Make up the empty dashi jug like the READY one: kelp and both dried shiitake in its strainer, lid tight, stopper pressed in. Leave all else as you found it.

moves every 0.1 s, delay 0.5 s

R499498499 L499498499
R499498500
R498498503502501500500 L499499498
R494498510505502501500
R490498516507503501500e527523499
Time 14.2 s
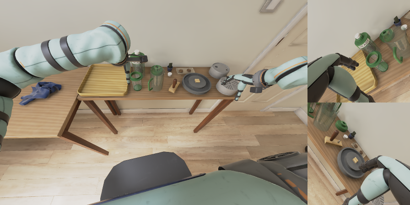C555 R592590332500600500479500598081t513490603i518589604m503590605e603491261 L473576341500600500521500402081t513510603i518411604m503410605e408542292

R485498521508504501500e534533500
R479498523507504502500e536543504
R471497522505503503500e535552510
R463495518502500502500e530559517
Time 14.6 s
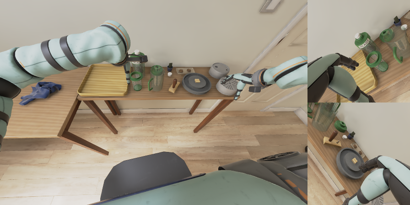C555 R591590334499600503481497598081t513490603i518589604m503590605e606494261 L473576341500600500521500402081t513510603i518411604m503410605e408542292

R455492512499497501500 L499498499
R448490505496492501500
R446487498494488500500
R447484493494484498500e491549540
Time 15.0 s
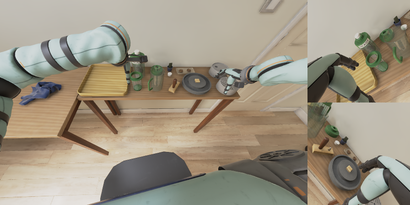C555 R581590345497599512487487598081t513490603i518589604m503590605e620511263 L473575341500600500521500402081t513510603i518411604m503410605e407542292

R452483489496481497500e483542539
R460483487497482496500e483535533
R469485488498484496500e482526528
R479488491500488497500e486516519
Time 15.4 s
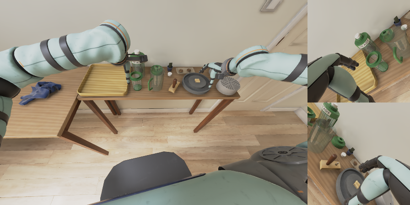C555 R560586347494600506476493597081t513490603i518589604m503590605e626538276 L473575340500600500521500402081t513510603i518411604m503410605e408542292

R490493495500494499500e492509510
R497497497
hold
hold
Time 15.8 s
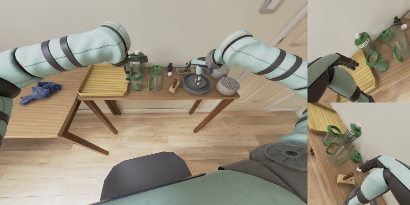C555 R542579343499600500451500587081t513490603i518589604m503590605e619552291 L473575340500600500521500402081t513510603i518411604m503410605e408542292

hold
hold
R499498499
R499497498
hold
